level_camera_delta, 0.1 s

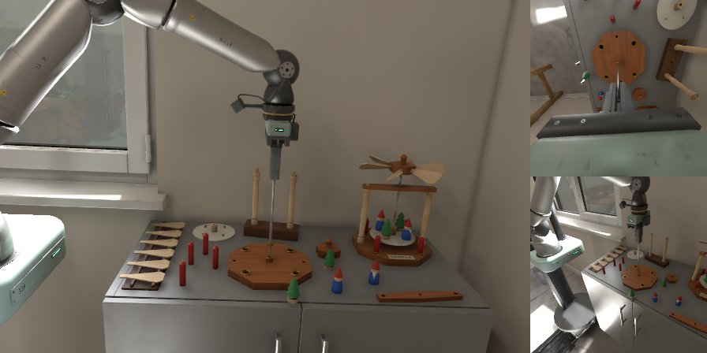R 34 257 892, 0 100 0, -4 0 100, 5. Camera 492, 1 29 96, 100 -5 0

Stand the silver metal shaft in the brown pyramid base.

R499505500500500499495
